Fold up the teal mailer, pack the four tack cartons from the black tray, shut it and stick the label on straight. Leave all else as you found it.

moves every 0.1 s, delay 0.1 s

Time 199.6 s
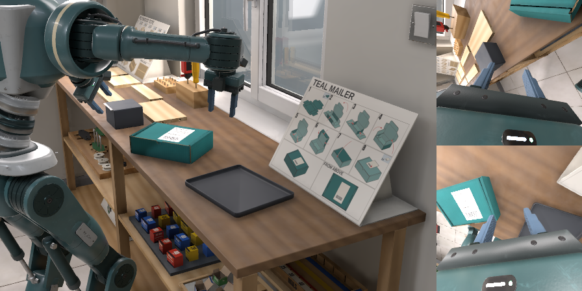C520 R506614657492599515589514456060e505552573 L410619699530575559466567433060e331598705

done
